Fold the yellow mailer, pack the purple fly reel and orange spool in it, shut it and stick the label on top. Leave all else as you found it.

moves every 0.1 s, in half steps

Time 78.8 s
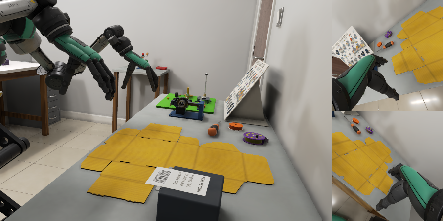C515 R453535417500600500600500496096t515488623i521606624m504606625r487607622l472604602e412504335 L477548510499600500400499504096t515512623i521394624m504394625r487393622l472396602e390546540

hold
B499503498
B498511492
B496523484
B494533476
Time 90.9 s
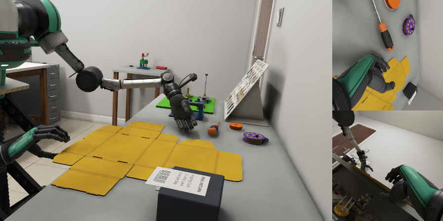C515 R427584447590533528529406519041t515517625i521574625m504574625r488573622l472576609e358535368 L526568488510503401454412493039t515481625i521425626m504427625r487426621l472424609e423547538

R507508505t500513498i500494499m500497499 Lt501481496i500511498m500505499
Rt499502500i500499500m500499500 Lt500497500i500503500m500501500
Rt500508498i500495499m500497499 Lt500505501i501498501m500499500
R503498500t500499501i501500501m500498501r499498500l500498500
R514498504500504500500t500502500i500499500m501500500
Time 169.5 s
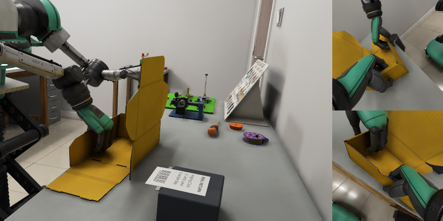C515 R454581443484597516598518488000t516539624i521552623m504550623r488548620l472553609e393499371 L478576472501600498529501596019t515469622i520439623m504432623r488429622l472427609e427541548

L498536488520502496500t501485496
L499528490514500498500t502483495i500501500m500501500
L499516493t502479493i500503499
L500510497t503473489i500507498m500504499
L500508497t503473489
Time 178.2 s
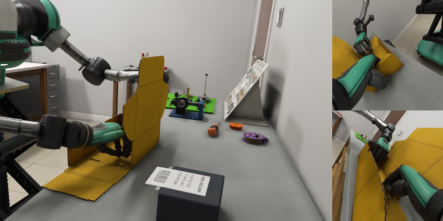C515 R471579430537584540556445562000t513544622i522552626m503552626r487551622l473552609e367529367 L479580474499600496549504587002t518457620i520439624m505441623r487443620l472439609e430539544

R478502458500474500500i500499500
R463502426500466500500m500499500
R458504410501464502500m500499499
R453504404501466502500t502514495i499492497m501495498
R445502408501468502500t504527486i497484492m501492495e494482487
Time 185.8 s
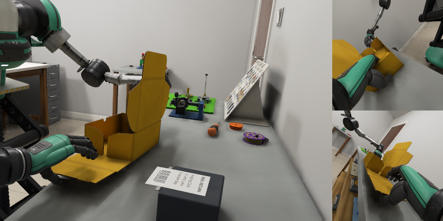C515 R452574395538574555542433561059t515509624i521584625m504584625r487585622l473587610e348534366 L479580475492597479549523584002t517456620i519439625m504441624r488443621l472442609e428541546

R504494505 L498508494529498491500
R504494505 L498510494528498490500
L499520498519500494500
Rt499501500 L498530501
L500532503
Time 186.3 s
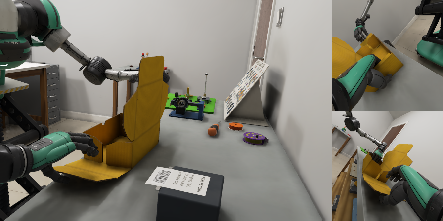C515 R452572396538574555542433561060t515509624i521584625m504584625r487585622l473587610e348534366 L479580474498600496550504587002t517457620i519439625m504441624r488444621l472442609e430538545

R503502500 L500530503503498500500
hold
hold
R508476506498496501500t501500500i500502500m500502500r500501500l500501500
R513452515498488501500t501498500i500503500r500502500l500502500
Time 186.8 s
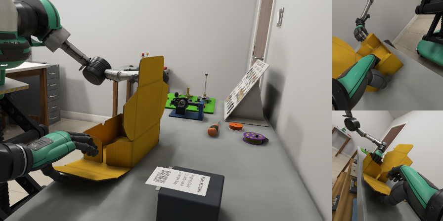C515 R452571396537574556541433562060t514509624i521584625m504584625r487585622l473587609e349533366 L479580474499600496549504587002t517457620i519439625m504441624r488444621l472442609e430539545

R517440517498484501500m500502500e524478488
R517442520498484501500
R517444533500484500500 L500530503
R520446551503482500500t500500501
R523452567503482500500t500501501
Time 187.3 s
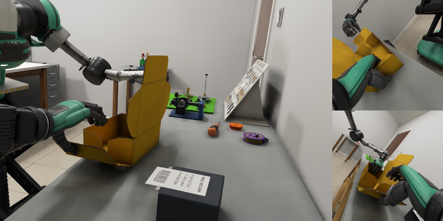C515 R455555404529574560531433568066t515504624i521586625m504586625r487587622l473589609e356530364 L479580474499600496549504587002t518457621i519439625m504441624r488444621l472442609e430539545

R527460575501484502500t500503501
R526478577500486500500t500504500e541506515
R527492575500488500500t500504500e542508519
R525506563t500504500e532512520
R523512552503498500500e523514517
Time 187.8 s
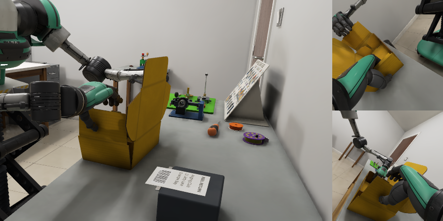C515 R461550423521575563523433571064t515507625i521586625m504586625r487587622l473589609e367532369 L479580474499600496549504587002t518457620i519439625m504441624r488444621l472442609e430538545

R517510541
R516508534500500500500
R513508528t500500499
R512512524t500499500i500497500m500498500r500497500l500499500
R511516519498500501500t500509500i499495500l500497500
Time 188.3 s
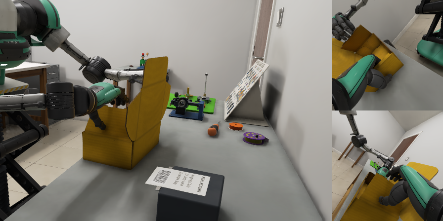C515 R464551431521575563523433571065t515505624i521586625m504586625r487586622l473588609e370534371 L479580474499600496549504587002t518457621i519439625m504441624r488444621l472442609e430538545

R509518513t501522499i499489500m500494500r500495500l500495500
R505516506497500503500t502535495i499484499m501491499
R504512502494500502500t503536492i500482497m501489498r500495500l499495500
R503508497491500502500t502522493i500486497m500489498
R503508495493500504500t498481504i501505501m500498501r500494500l500495500
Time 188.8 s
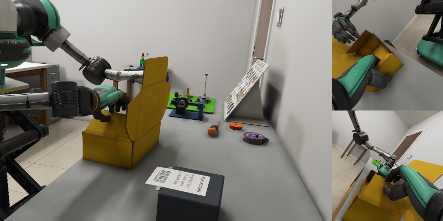C515 R464554433520578559524438575011t517543618i521565623m504573624r487580622l472581610e371534371 L479580474499600496549504587002t518457620i519439625m504441624r488444621l472442609e430538545

R503508495493500504500t497475507i501511503
R505508496490500503500t498481506i501510503m500501502r500494500l500495500
R503508497490500503500t499491502i500502501
R503510497491500505500t500498501i500496500m500497500l500499500
R502510496491500505500t500502500i499496499m500499500r500496500l500496500
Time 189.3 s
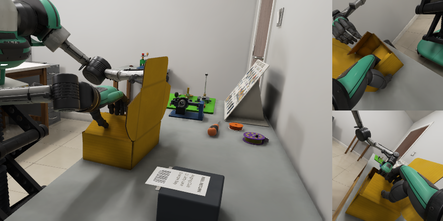C515 R464555432517583553526445579033t515525624i521574626m504572626r487573622l472576610e372531370 L479580474499600496549504587002t518457620i519439625m504441624r488444621l472442609e430538545

R503510495491500502500t501510498i499493498m500497499r500494500l500493500
R503510495491500502500t502521494i499488497m500494498
R503510497491500505500t502523492i500487497m500493498r500496500l500495500
R504508499491500505500t503527488i500485496m500491498r500497500l500497500
R503508497491500502500t502518491i500488496m500492498r500497500l500497500
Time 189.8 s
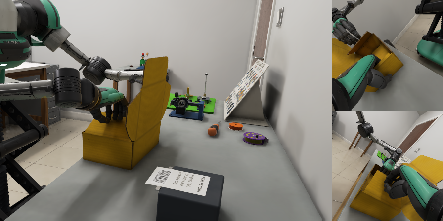C515 R463556430515588545527452583000t517549617i521559623m504565623r487566622l473568610e373529369 L479580474499600496549504587002t518457620i519439625m504441624r488444621l472442609e430538545

R502508496491500502500t501512495i500491497m500493499r500496500l500496500
R503508497490500503500t501509497i500490497
R504506499482500507500t502509496i499489497m500497500
R504502502477502509500t499479508i500502502m500503503
R505500503474502509500
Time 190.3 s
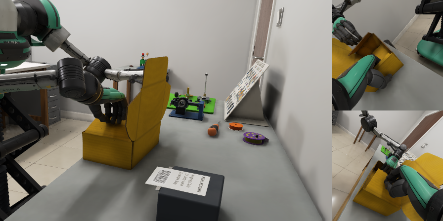C515 R463557430511594533529465589000t516551618i521559624m504558623r487562622l473564610e375526368 L479580474499600496549504587002t518457620i519439625m504441624r488444621l472442609e430538545

R505500503475500508500m500504502
R507500505474500509500i500503501l500501500
R505502503477500509500t500495500i500505501m500503500r500502500l500502500e527476501
R504502499484500506500t500495500i500507501m500504500r500504500l500504500
R503504495t500497500m500502500r500503500l500502500
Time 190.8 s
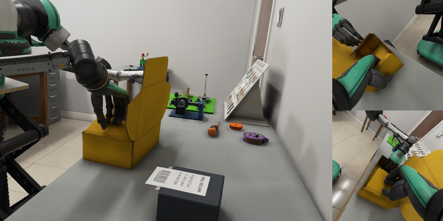C515 R463557429505599513531486594018t515530624i521563625m504564625r487564622l473566610e380521368 L479580474499600496549504587002t518457620i519439625m504441624r488444621l472442609e430539545

R502504493498500501500t500495500i500510501m500505500r500506500l500505500
R502504493498500501500t500497500i500508501m500503500r500503500l500503500
R502504493t500493500i500512500m500507500r500507500l500507500
R502504493498500501500t500497500i500507500m500502500r500502500l500502500
R502504493497500503500t500493500i500512499m500507500r500507500l500507500
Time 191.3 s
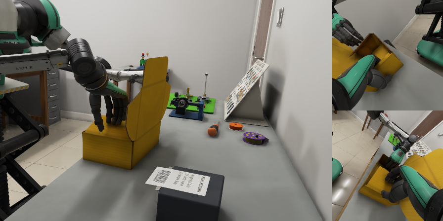C515 R462557427504599511531488594033t515524624i521573625m504571625r487571622l473573610e380520368 L479580474499600496549504587002t518457620i519439625m504441624r488444621l472442609e430539545

R502504493t500497500i500508500m500503500r500502500l500503500
R503504495502500499500t500493500i500511500m500507500r500507500l500507500
R502506493504500499500t500496500i500507500m500503500r500503500l500503500
R502506493506500498500t500493500i500510500m500506500r500506500l500506500
R502506493507500499500t500497500i500506500m500503500r500503500l500503500
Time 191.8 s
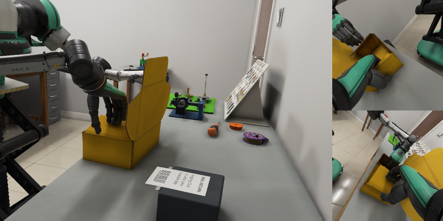C515 R462558426505599513531486594048t515517624i521583625m504577625r487578622l473580610e378521367 L479580474499600496549504587002t518457620i519439625m504441624r488444621l472442609e430539545

R502506493507500499500t500494500i500508500m500506500r500506500l500506499
R503508495506500498500i500505500
R503506497i500503500
Ri500501500
Ri500499500
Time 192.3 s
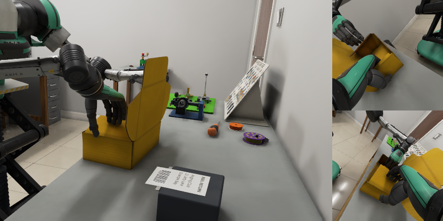C515 R461558425506598517531482593060t515511624i521588625m504583625r487583622l473586609e376522366 L479580474499600496549504587002t518457620i519439625m504441624r488444621l472442609e430539545

Ri500498500
R504504499503500500500t500498500m500501500r500502500l500501500
R503510497513500497500
R503516495526500494500t500497500i500499501m500503500r500503500l500502501
R503522495532500491500t500498500m500502500
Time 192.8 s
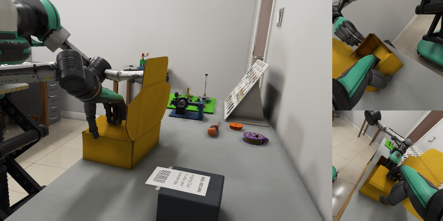C515 R461559425509596527530472591061t515509624i521587625m504584625r487585622l473587609e374524367 L479580474499600496549504587002t518457620i519439625m504441624r488444621l472442609e430539545

R505522496532500488500i500499501l500501500
R506520498526500491500
R504520499522500495500t500501500i500499500r500499500
R504518502515500496500t500504500i500501499m500499500l499501499
R507516505t501510500i500498500m500497500r500497500l499500499
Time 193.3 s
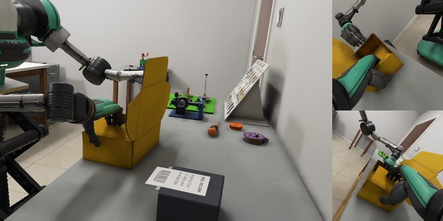C515 R462563425516587547527450582062t515509624i521586626m504586625r487586622l474585610e370531369 L479580474499600496549504587002t518457620i519439625m504441624r488444621l472442609e430539545

R506514508498500501500t501521498i500492500m500494500l499501499
R506514508493500504500t501524497i500488500m500492500r500496500l499500499
R508514509484500506500t501523495i500486498m500490499l499501498
R508512512478500508500t499491501i500499500m500497501r500497500l499500498
R509512516472500510500t499487501i500502500r500498500l500499498e525476495
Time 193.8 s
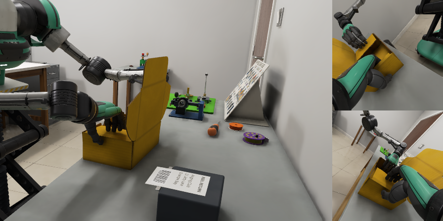C515 R462565426514591539529459587037t516524623i521575625m504577624r487581622l473582610e372530369 L479580474499600496549504587002t518457621i519439625m504441624r488444621l472442609e430539545

R508514519471500512500t499486501m500502501r500498500l499500499e527476498
R509516511474500509500t499491500e524482501
R505516503478500508500t500501500
R504516502480500507500t500504500i500499500
R505518503481500506500i500497500r500497500l500497500
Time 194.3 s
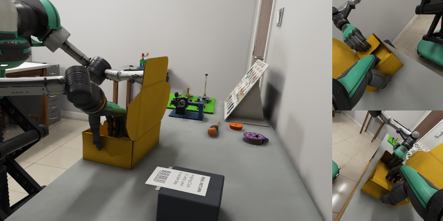C515 R463569428506598517531482593051t515512624i521579625m504579625r487580622l472582609e378525369 L479580474499600496549504587002t518457620i519439625m504441624r488444621l472442609e430539545

R504528502482500507500t500504500i500498500m500499500r500495500l500495500
R503534497485500507500t501507500i500497500m500498500r500494500l500494500
R502530496488500505500t501507500i500496500m500496500r500495500l500495500
R502520496t500506499r500496500l500496500
R502516496494500502500t500505499i500495499m500496499r500498500l500496500
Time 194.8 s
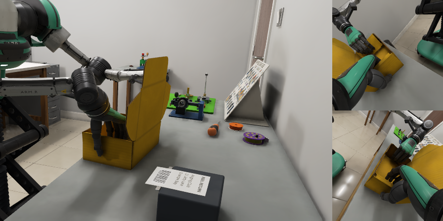C515 R463575427502600506531494595040t515520624i521575625m504576625r487573622l472574609e380525370 L479580474499600496549504587002t518457620i519439625m504441624r488444621l472442609e430539545

R502518496493500504500t500505499i500496499m500496499r500498500l500496500
R504524499485500504500i500496500m500497500
R506530500480500507500t500505500i500497500m500497500l500498500
R504522499484500506500t500506499i500496500r500498500
R502510496t500508499i500495499m500497500l500498500
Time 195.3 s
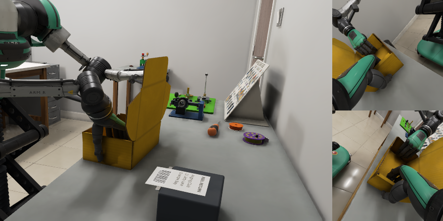C515 R462579426498600494531507595032t515524624i521570625m504571625r487571622l472570609e383525372 L479580474499600496549504587002t518457620i519439625m504441624r488444621l472442609e430539545

R501504492t500509499i500495500m500497500l500497500
R501504492t501509498i500494499m500496499r500498499
R501504492t501509498i500491499m500494499r500497499l500497500
R501504492t501509498i500489498m500493499
R501504492t501509498m500493499
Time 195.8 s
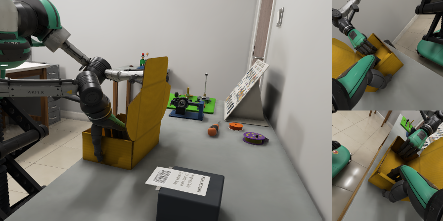C515 R462579425499600494531507595026t515529623i521569625m504570625r487569621l472567609e383525372 L479580474499600496549504587002t518457620i519439625m504441624r488444621l472442609e430539545

R500504487t501510497i499489497m500493498l500499500
R500504487t501511497i499488497
R498504486t501511497i499487497m500492497r501497499
R500502487504500499500t501510497
R501502489510500497500t501511497i500485496m500490497r501497499l500498500
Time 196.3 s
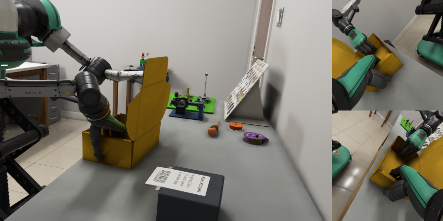C515 R461580424499600495531505595018t515534622i521567625m504568625r488567621l473566609e381525371 L479580474499600496549504587002t518457620i519439625m504441624r488444621l472442609e430539545

R502502490513502497500t501511497i500485496
R504500492513502497500t501511497m501491498r500498500l500497500
R503500495509500498500t502512497i499486496m501492498r500500501
Rt502513496i499487496m501492498r500500501l500497500
Rt501513496i499487496m500493498r500499500l500497500
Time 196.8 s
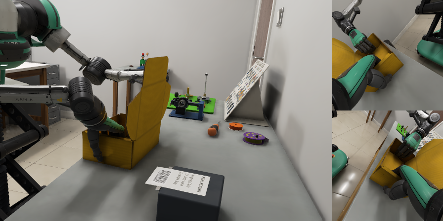C515 R461580423501600503531496595005t516540621i521559624m505560623r488566621l473562609e379526370 L479580474499600496549504587002t518457620i519439625m504441624r488444621l472442609e430539545

Rt502515495i500487496m500493498r500498500l500497500
Rt502517493i500486495m500492497r500497499l500497500
Rt502519492i499485494m500491497l500497500
Rt502521491i499484494r500498500
R504500502t502522490i499484493m500491496
Rt503524489i499483493m501490496r500499500l501497499
Rt503526488i499482493r500498500
hold
